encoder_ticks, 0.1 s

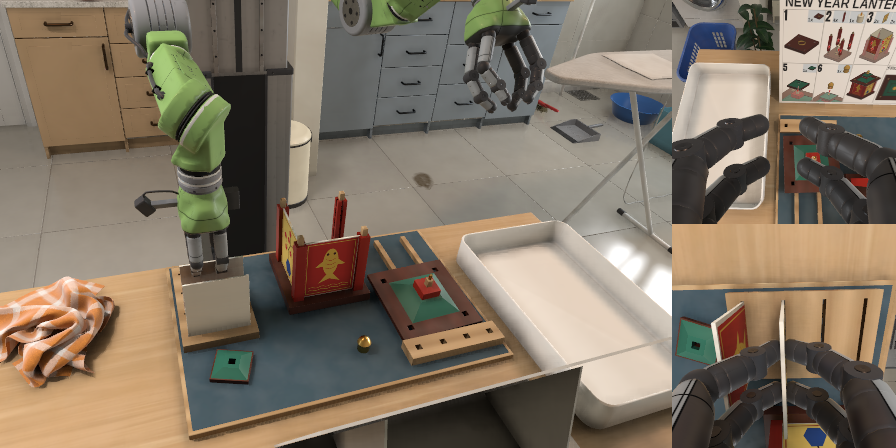R joints -3 0 57 35 143 112 -34, 551 -172 126, 0 0 -100, -100 0 0, 0, tips 18 -7 145, 18 6 146, -18 6 146, -18 -6 146. L joints 14 -21 78 74 45 -110 115, 591 280 391, 65 0 -76, -1 -100 0, 22, tips 18 18 146, 18 -19 146, -18 -19 146, -18 19 146. Torso joints 844. Base. Camera 1200 -234 679, -75 31 -59, 33 94 8
2014,2054,2696,2445,3678,3328,1664,0,18,-7,145,18,6,146,-18,6,146,-18,-6,146,2202,1805,2938,2886,2557,792,3359,22,18,18,146,18,-19,146,-18,-19,146,-18,19,146,844,0,0,2048

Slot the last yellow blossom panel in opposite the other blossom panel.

2013,2048,2716,2447,3665,3352,1654,1,18,15,132,18,-26,124,-18,-25,125,-18,25,124,2202,1804,2938,2886,2557,792,3359,22,18,18,146,18,-19,146,-18,-19,146,-18,19,146,844,0,0,2048
